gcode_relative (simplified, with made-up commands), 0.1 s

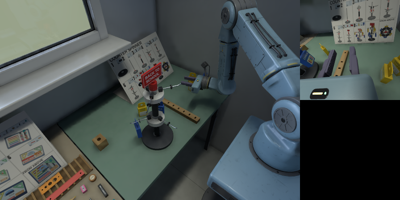R 533 -175 167, 97 24 -6, 24 -97 2, 35. Base. Camera 126 475 738, 54 -49 -69, -73 -68 -8

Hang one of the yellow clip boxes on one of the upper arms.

G91 G1 X-11.2 Y-24.7 Z-5.7 A0.0 B1.5 C-5.6 S35.3
